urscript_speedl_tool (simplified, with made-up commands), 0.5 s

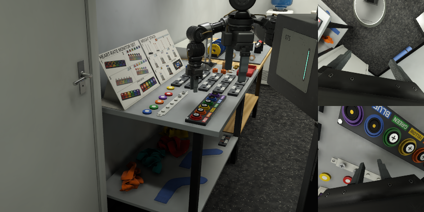R 192 580 1620, 1 100 -1, 28 -1 -96, 37. L 224 271 911, 0 100 0, 11 0 -99, 110. Base. Camera 656, 1 39 92, 100 -2 0

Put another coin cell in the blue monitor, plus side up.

right: speedl(in_tool([-0.084, -0.129, 0.040, 0.00, 0.00, 0.00]), a=5)
right: rq_move(170)
left: speedl(in_tool([0.000, 0.000, 0.000, 0.00, 0.00, 0.00]), a=5)
left: rq_move(0)
set_base([0.000, 0.000, 0.000])
